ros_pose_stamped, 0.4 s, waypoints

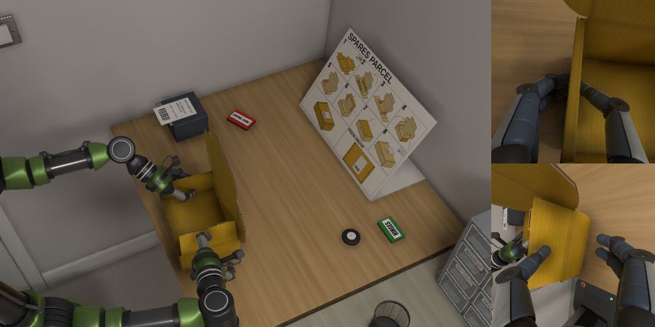R 591 -166 868, 38 61 -70, 19 -79 -58, 68, tips 0 -43 146, 12 43 146, -12 42 147. L 621 104 783, 70 -5 -71, -7 -100 0, 4, tips 0 10 143, 12 -11 145, -12 -12 145. Base. Camera 354 -854 2121, 26 57 -78, 91 -42 0
right_pose: {position: {x: 0.5911, y: -0.1659, z: 0.8682}, orientation: {x: -0.921, y: -0.025, z: -0.218, w: 0.323}}
right_gripper: {position: 0.0683}
right_thumb: {thumb_x: 0.0000, thumb_y: -0.0433, thumb_z: 0.1455}
right_index: {index_x: 0.0115, index_y: 0.0425, index_z: 0.1463}
right_middle: {middle_x: -0.0115, middle_y: 0.0419, middle_z: 0.1469}
left_pose: {position: {x: 0.6208, y: 0.1040, z: 0.7834}, orientation: {x: 0.923, y: -0.032, z: 0.382, w: 0.014}}
left_gripper: {position: 0.0044}
left_thumb: {thumb_x: 0.0000, thumb_y: 0.0099, thumb_z: 0.1428}
left_index: {index_x: 0.0115, index_y: -0.0114, index_z: 0.1450}
left_middle: {middle_x: -0.0115, middle_y: -0.0119, middle_z: 0.1446}
base: {forward: 0.0000, left: 0.0000, turn_left: 0.000}

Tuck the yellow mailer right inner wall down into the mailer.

right_pose: {position: {x: 0.5935, y: -0.1507, z: 0.8633}, orientation: {x: -0.915, y: -0.025, z: -0.214, w: 0.342}}
right_gripper: {position: 0.0691}
right_thumb: {thumb_x: 0.0000, thumb_y: -0.0431, thumb_z: 0.1455}
right_index: {index_x: 0.0115, index_y: 0.0428, index_z: 0.1463}
right_middle: {middle_x: -0.0115, middle_y: 0.0422, middle_z: 0.1469}
left_pose: {position: {x: 0.6208, y: 0.1033, z: 0.7777}, orientation: {x: 0.923, y: -0.032, z: 0.384, w: 0.016}}
left_gripper: {position: 0.0000}
left_thumb: {thumb_x: 0.0000, thumb_y: 0.0012, thumb_z: 0.1391}
left_index: {index_x: 0.0115, index_y: -0.0035, index_z: 0.1421}
left_middle: {middle_x: -0.0115, middle_y: -0.0041, middle_z: 0.1420}
base: {forward: 0.0001, left: 0.0000, turn_left: 0.000}
